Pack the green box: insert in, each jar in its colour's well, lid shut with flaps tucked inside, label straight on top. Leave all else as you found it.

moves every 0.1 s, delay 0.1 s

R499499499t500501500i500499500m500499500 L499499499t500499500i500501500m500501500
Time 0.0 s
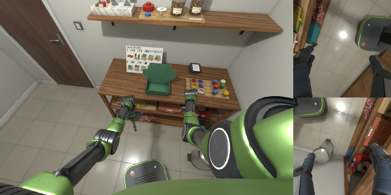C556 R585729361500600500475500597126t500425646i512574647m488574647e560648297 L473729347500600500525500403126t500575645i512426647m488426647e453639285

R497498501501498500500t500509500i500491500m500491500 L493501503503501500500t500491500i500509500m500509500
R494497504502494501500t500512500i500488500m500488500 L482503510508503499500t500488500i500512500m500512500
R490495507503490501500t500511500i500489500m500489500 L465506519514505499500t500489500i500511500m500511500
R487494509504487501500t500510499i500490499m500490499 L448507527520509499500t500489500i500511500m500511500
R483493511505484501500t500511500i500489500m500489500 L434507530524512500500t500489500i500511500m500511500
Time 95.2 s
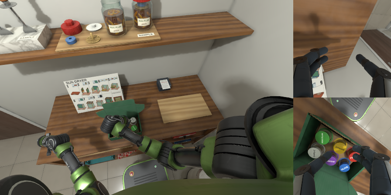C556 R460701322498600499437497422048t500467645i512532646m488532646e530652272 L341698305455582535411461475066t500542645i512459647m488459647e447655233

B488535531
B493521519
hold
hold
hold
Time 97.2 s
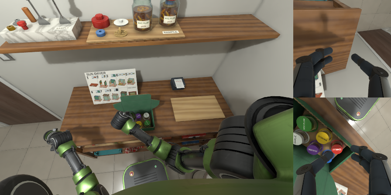C556 R473696329491600501444496417039t500471645i512527646m488528646e538654269 L357695315469586541406467497041t500529645i512471647m488471647e449655229

R562471528505488510500t500504500m500496500 L571480542497534491500t500497500i500504500m500504500
R563471529506488510500m500498500 L572479543497535491500t500496500i500505500m500505500
R563471529506488510500m500498500 L573479543497535491500t500500501i500500501m500500501
R564470529506488510500t500503500i500497500m500498500 L573479543497535490500t500489497i500508498m500508498
R564470529506488510500t500500501i500500501m500499500 L573479543497535490500t500498500i500502500m500502500
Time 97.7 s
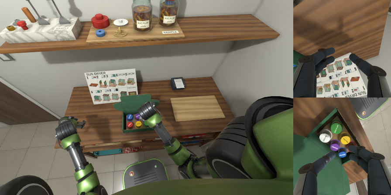C556 R498684342475597504460494409030t500476645i512523646m488524646e553655259 L386687332500590544412480542033t500526645i512475647m488475647e448655228

R564471529506488510500i500501500 L572479543497535490500t500494499i500506499m500506499
R561473532506488510500t500499500i500501500 L572479544497535490500t500504502i500498501m500498501
R556476535506488510500 L572480543497535490500
R544483541506488510500 L570480542497534490500
R531491546506488510500 L566481539497531491500
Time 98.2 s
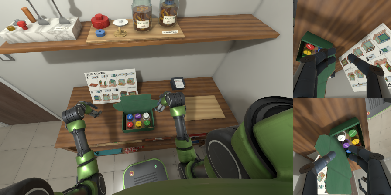C556 R522673355460592506477496403030t500476645i512523647m488523646e552655256 L416679350531589532440492580028t500523645i512478646m488478646e441655240

R515500545505489508500 L556483533497526492500
R503505539504492506500 L544487526498521494500
R498505525503495504500 L528491516499513496500
R497502512
hold
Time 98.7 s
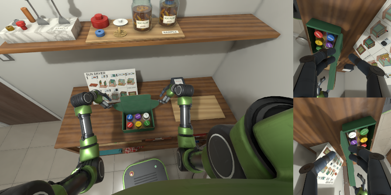C556 R526673370451587505490499401030t500476645i512523647m488523646e551655268 L436674361547587516468500595030t500524646i512477646m488477646e437653255

L501498499500501499500
hold
hold
R500500500
hold
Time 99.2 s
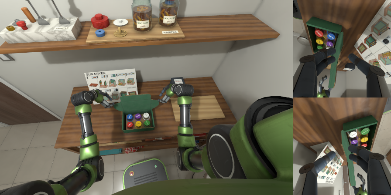C556 R526673371450587505490500401030t500476645i512523647m488523646e551655270 L436673362548587516469500595030t500524646i512477646m488477646e437652257

hold
R499499498
hold
hold
hold
R494511499 L506511500
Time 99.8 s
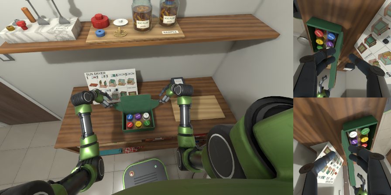C556 R525673371450587505490500401030t500476645i512523647m488523646e551655270 L436673362548586516469500595030t500524646i512477646m488477646e437652257

R488521498 L512522500
R483530497 L516530500
R483530496 L517530500
R488522497 L512522500
hold
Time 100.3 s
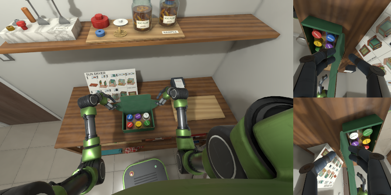C556 R520683371450587505490500400030t500476645i512523647m488523646e550655267 L441682362548586515469500595030t500524646i512477646m488477646e439653255

hold
hold
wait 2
Rt500505500i500495500m500496500 Lt500494500i500505500m500505500
hold
Ri500495500 Lt500494500i500505500m500505500
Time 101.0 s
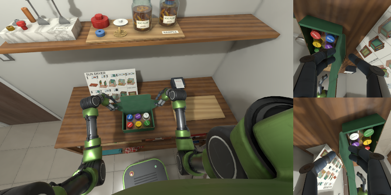C556 R519685371450587505490500401028t500477645i512522647m488522646e550655266 L442685362548587516469500595028t500523646i512478647m488478647e439653254

Rt500505500i500495500m500496500 Lt500494500i500505500m500505500
Rt500505500i500495500m500496500 Lt500494500i500505500m500505500
Rt500505500i500495500m500496500 Lt500494500i500505500m500505500
Rt500505500i500495500m500496500 Lt500494500i500505500m500505500
Rt500505500i500495500m500496500 Lt500494500i500505500m500505500
